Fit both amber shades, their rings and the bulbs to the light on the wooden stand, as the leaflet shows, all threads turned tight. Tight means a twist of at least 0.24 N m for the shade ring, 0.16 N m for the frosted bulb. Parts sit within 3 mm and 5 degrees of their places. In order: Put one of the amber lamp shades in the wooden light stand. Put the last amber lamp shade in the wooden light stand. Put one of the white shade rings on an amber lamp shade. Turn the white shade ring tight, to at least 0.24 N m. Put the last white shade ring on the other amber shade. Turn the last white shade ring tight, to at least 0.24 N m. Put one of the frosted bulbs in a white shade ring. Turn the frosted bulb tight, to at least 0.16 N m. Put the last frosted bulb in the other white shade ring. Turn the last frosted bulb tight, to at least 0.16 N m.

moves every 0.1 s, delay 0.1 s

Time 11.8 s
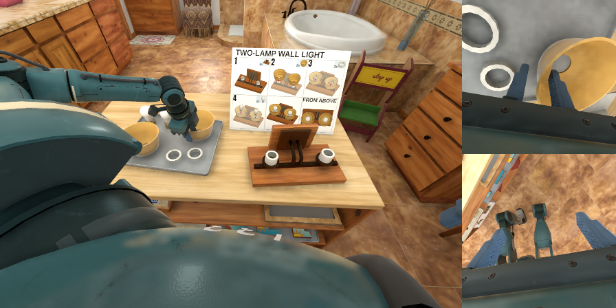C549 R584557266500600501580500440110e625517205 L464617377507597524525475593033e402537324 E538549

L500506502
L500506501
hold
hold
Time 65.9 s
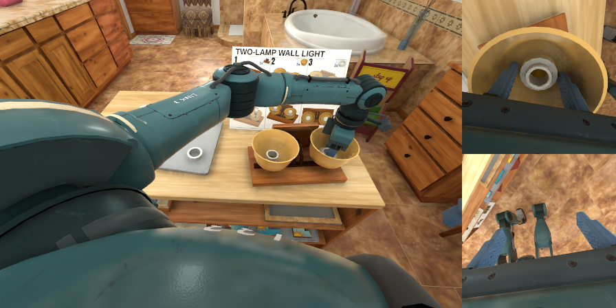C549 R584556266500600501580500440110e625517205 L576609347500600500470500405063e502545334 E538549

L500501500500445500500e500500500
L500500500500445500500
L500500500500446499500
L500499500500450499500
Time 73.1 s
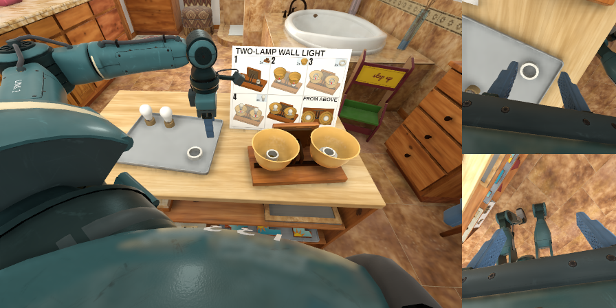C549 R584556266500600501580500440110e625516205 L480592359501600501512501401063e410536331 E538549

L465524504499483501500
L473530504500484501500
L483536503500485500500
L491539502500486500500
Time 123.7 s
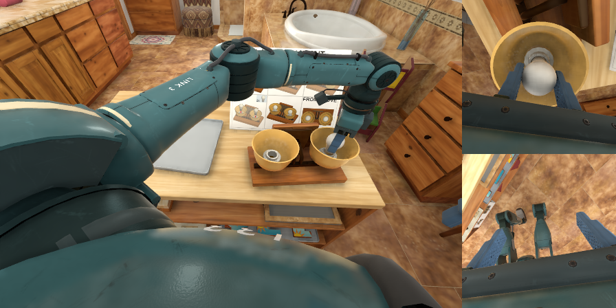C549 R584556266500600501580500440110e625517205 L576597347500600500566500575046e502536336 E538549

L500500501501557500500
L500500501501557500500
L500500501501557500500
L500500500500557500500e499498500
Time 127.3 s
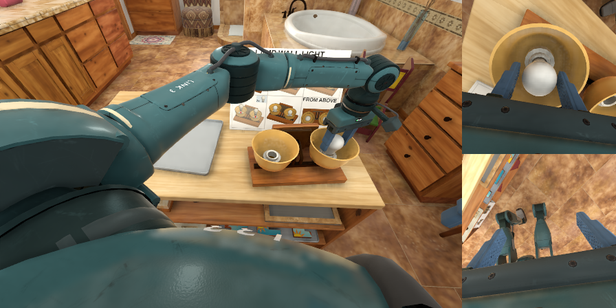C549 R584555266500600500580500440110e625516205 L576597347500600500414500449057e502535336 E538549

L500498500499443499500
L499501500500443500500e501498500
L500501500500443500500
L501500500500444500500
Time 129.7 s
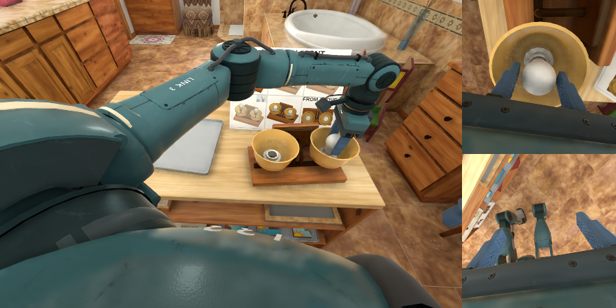C549 R584556266500600501580500440110e625516205 L576598347500600500520500598056e502536335 E538549

L500500500500524500500
L500500500501542500500
L500500501501552500500
L500500501501554500500e500498500
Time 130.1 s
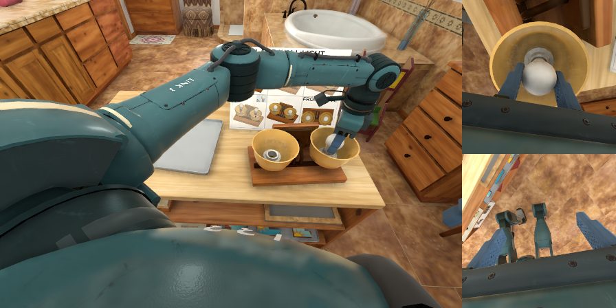C549 R584556266500600501580500440110e625517205 L576598347500600500572500570046e502537335 E538549

L500500501501555500495
L500500501501555500500
L500500501501554499500
L500500501500554499500e498499502
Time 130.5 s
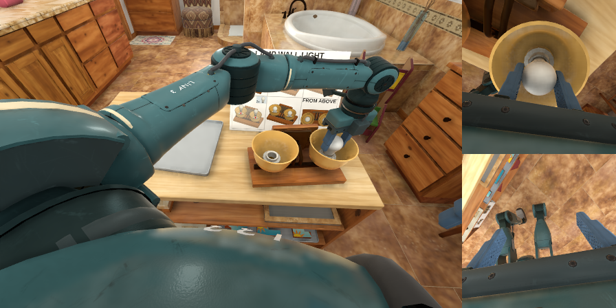C549 R584558266500600500580500440110e625517205 L576599347500600500600500509046e502538335 E538549

L501500501500555499500
L501500501501555499500
L501500501501554499500
L501500501501554499500e499498501
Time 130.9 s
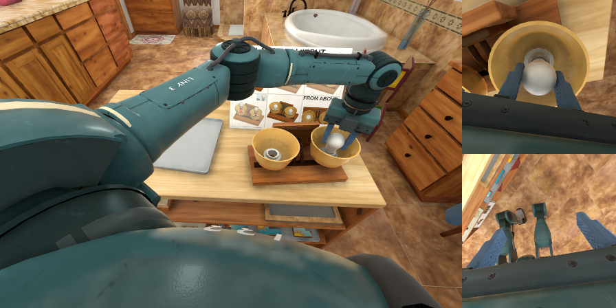C549 R584555266500600501580500440110e625516205 L576597347500600500577500436046e502536336 E538549

L501500501500554500500
L501500501500554500500
L501500501501555500500
L501500501501555500500e500498499
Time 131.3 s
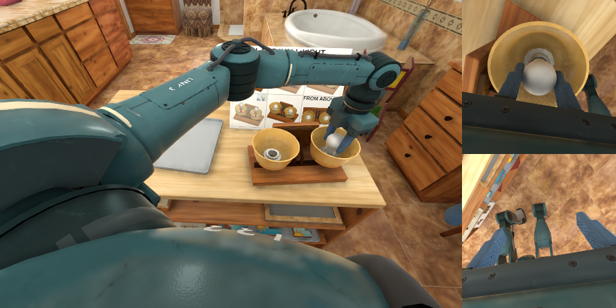C549 R584555266500600501580500440110e625516205 L576597347500600500510500400046e502536335 E538549

L501500501501554500500
L501500500501554500500
L501500500501555499500
L501500500501553499500e499498502
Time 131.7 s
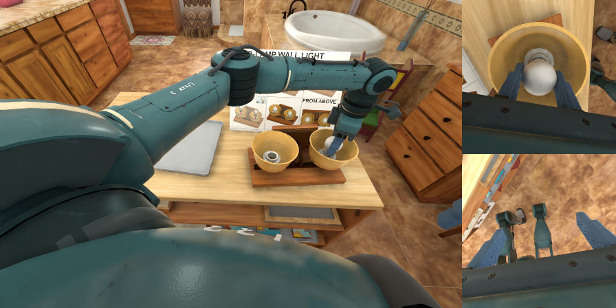C549 R584558266500600500580500440110e625517205 L576600347500600499437500422046e502539335 E538549

L501500500501543500500
L501500500501532500500
L501500500501527499500
L501500500500526499500
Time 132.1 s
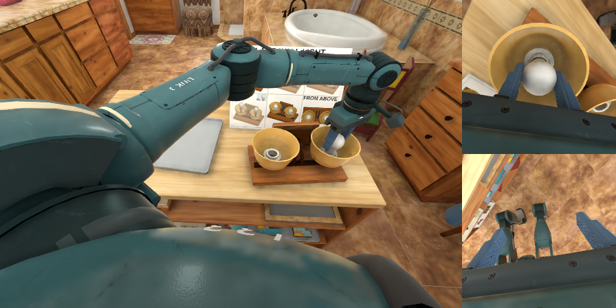C549 R584555266500600501580500440110e625516205 L576597347500600500407500464046e502536335 E538549

L501500500500525499500
L501500500501525499500
L501500500501525499500
L501500500500524499500e499497500
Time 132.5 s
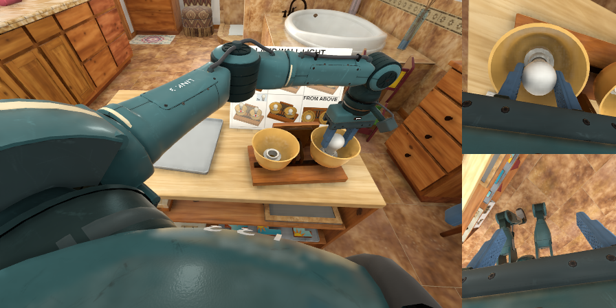C549 R584555266500600501580500440110e625516205 L576597347500600500400500499046e502536335 E538549

Re500500500 L500500500500495500500
hold
hold
hold
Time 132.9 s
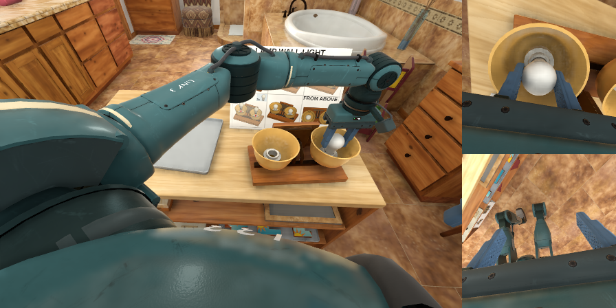C549 R584555266500600501580500440110e625516205 L576597347500600500400500496046e502537335 E538549

hold
L500500500500504500490
L500500500500509500500
L500500500500508500500
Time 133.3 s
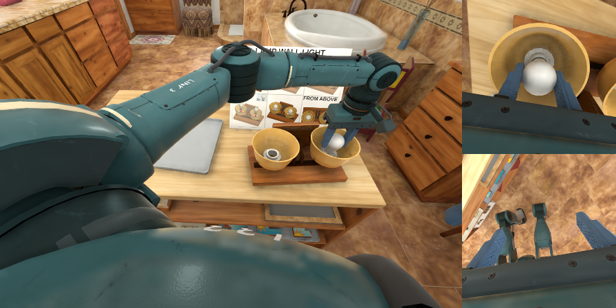C549 R584555266500600501580500440110e625516205 L576598347500600500400500503046e502537335 E538549

L500500500500504500500
hold
hold
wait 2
L500500500500506500500
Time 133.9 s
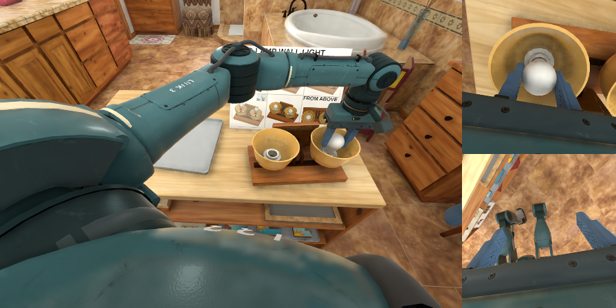C549 R584555266500600501580500440110e625516205 L576598347500600500400500504046e502537335 E538549

L500500500500510500500
L500500500500509500500
hold
hold
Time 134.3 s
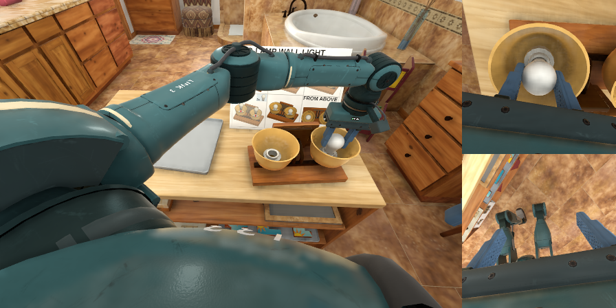C549 R584555266500600501580500440110e625516205 L576598347500600500401500513046e502537335 E538549

L500500500500501500517
hold
hold
L500500500500500500500
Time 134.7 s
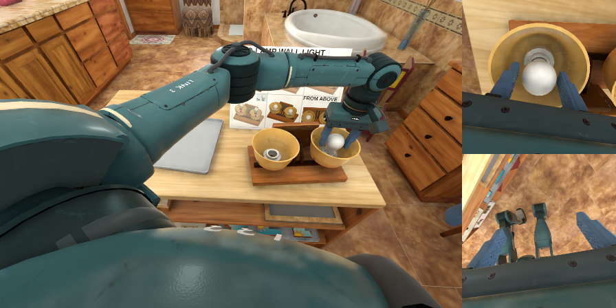C549 R584555266500600501580500440110e625516205 L576598347500600500401500514063e502537335 E538549

L500498500500499500500
L499489500500495500500
L497478501500491500500
Re500500500 L490472504500486500500e490483506
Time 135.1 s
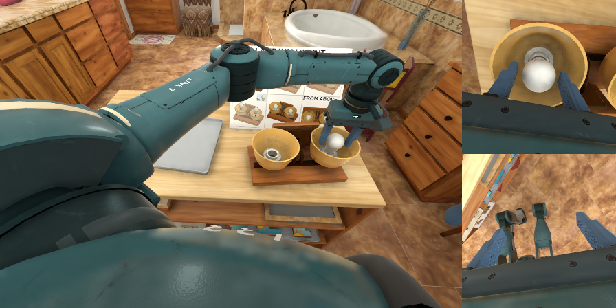C549 R584555266500600501580500440110e625516205 L576593347500600500400500507063e502535336 E538549

L482473507500483500500
L469479512500479500500
L459486516499476500500
L451494520499471500500
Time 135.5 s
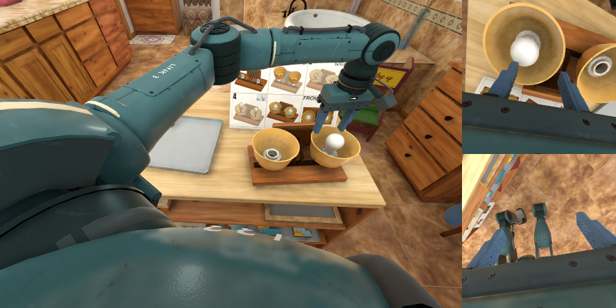C549 R584555266500600501580500440110e625516205 L564584352500600500402500478063e490530342 E538549

L447499521500468500500e448496517
L446504521500466500500
L448505520500466500500
L450505519499466501500
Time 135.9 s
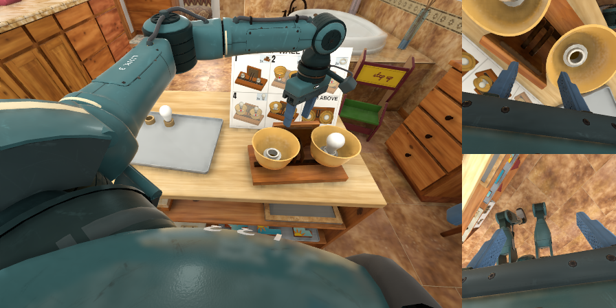C549 R584554266500600501580500440110e625516205 L540584361500600500427501431063e468529348 E538549

L451505519499466501503
L451506519499466500500
L452506519500466500500e456502497
L453505519500466500500e460500495
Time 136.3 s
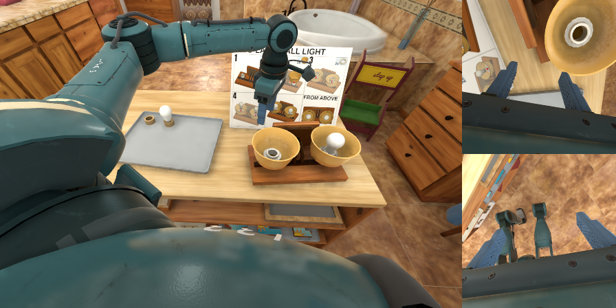C549 R584555266500600501580500440110e625516205 L522587368500600500463500407066e449531348 E538549

L453505518500466500500e462499493
L453505518499467500500
L453505519499466500500
L453505519500466501500
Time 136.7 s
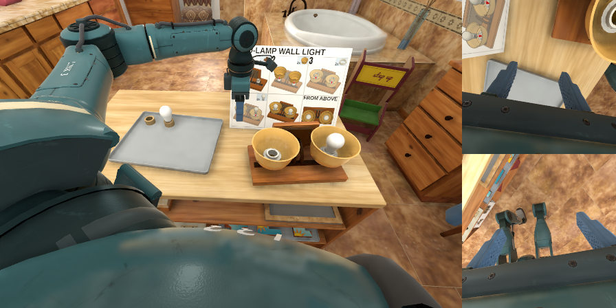C549 R584555266500600501580500440110e625516205 L500589377500600499517499402066e434532345 E538549

L453506519500466501500
L452505519500467500500
L451505519500467500500
L450505520500466500500
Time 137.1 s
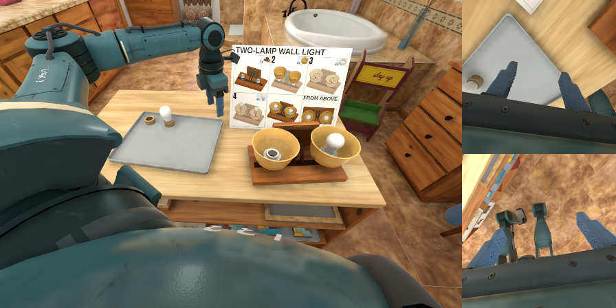C549 R584555266500600501580500440110e625516205 L482591384500600500556500417066e421533339 E538549

L449506520500466500500
L447506521500466500500e480500487
L445506522500467500500e482499488
L445507522500468500500e486500490
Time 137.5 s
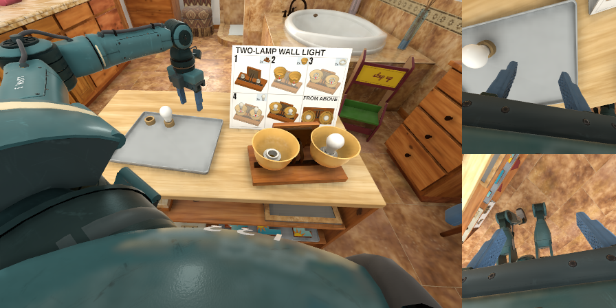C549 R584555266500600501580500440110e625516205 L457594393500600500591500459066e413534334 E538549

L447508521500471500500e489502492
L454508518500475500500e493502495
L462508515500481501500e497501498
L473510511500488501500
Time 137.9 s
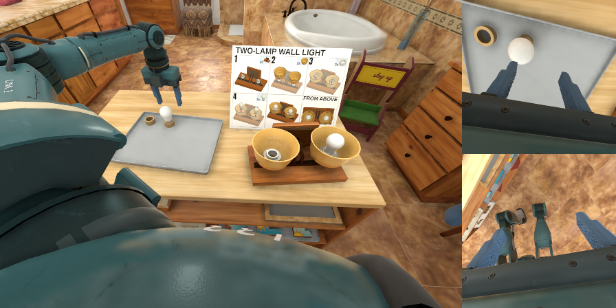C549 R584555266500600501580500440110e625516205 L440597400500600499599500489066e410535332 E538549

L483511507500494500500
L492508503500497500500
hold
hold
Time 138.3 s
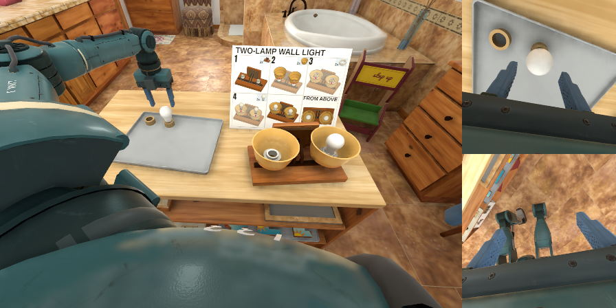C549 R584555266500600501580500440110e625516205 L436600402500600499600500496066e410535332 E538549

hold
L500501501
L500503501
L500505501501501500500
L501506501
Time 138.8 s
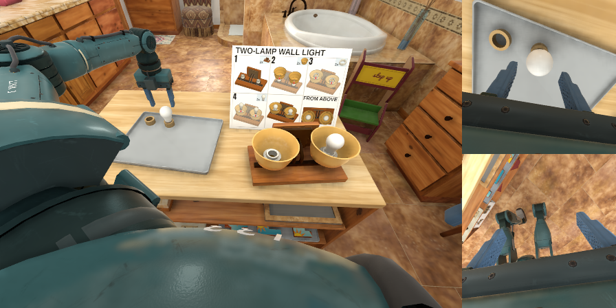C549 R584555266500600501580500440110e625516205 L436601402500600500600500495066e410535332 E538549

L500506501
L500506501
L500506501
L501506501
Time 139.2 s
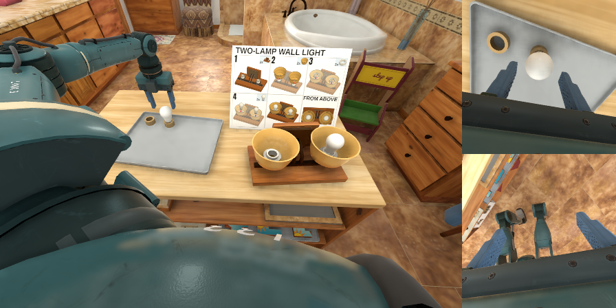C549 R584555266500600501580500440110e625516205 L436603402500600500600500495066e411536332 E538549

L500506501
L500506500
L500506500
L500506500
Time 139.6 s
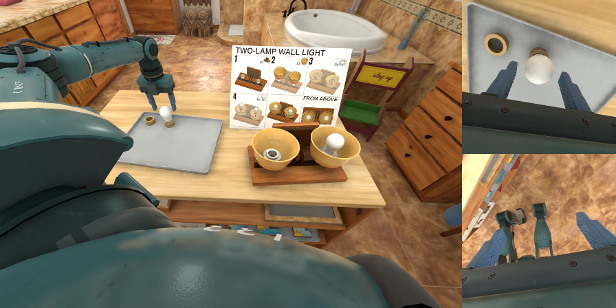C549 R584555266500600501580500440110e625516205 L436606403500600500600500495066e411537333 E538549

L500506500
L500505500
L500505500
L500506500
